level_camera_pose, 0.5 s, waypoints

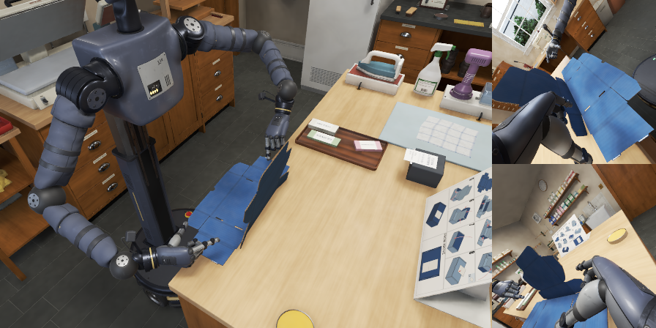R -145 799 572, 53 15 84, 85 -4 -53, 71, tips 15 -12 123, 15 104 124, 6 44 74, -10 40 67, -22 39 59. L 102 796 947, 16 98 -11, 55 0 84, 67, tips 15 9 124, 15 -102 125, 6 -44 74, -10 -40 66, -22 -39 59. Base. Camera 1799, -1 68 74, 100 1 0
R464700393553515584585496447071t500500500i500500500m500500500r500500500l500500500 L526699487516598489555500584067t500500500i500500500m500500500r500500500l500500500 B500500500

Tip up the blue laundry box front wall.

R437707398552499586586498448071i500501500 L508699472517598491549500587058t500491502i500508502m500500498r500500499l501500499
